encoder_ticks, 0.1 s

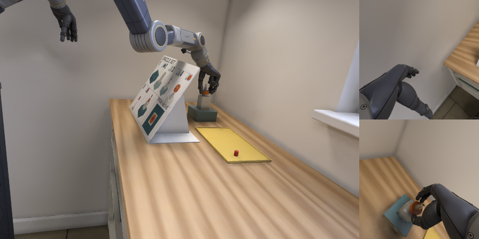R joints 15 44 -13 43 -8 -53 29, 674 -340 975, 0 0 -100, 87 -49 0, 41, tips 14 19 124, 24 75 125, 6 75 125, -10 41 58, -22 40 52. L joints 62 43 -93 131 11 -109 69, 386 199 1132, 0 -1 -100, -91 -42 0, 96, tips 15 12 123, 21 -106 124, 4 -106 125, -13 -107 122, -28 -104 102. Torso joints 789. Base. Camera -421 -699 1184, 88 38 -30, 43 -90 12
2223,2552,1899,2539,1955,1441,2379,41,14,19,124,24,75,125,6,75,125,-10,41,58,-22,40,52,2753,2534,995,3543,2169,812,2836,96,15,12,123,21,-106,124,4,-106,125,-13,-107,122,-28,-104,102,789,0,0,2048

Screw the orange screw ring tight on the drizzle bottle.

2286,2552,1881,2539,2188,1487,2011,42,14,18,124,24,75,125,6,75,125,-10,40,62,-21,39,56,2753,2534,996,3541,2170,812,2835,96,15,12,123,21,-106,124,4,-106,125,-13,-107,122,-28,-104,102,789,0,0,2048
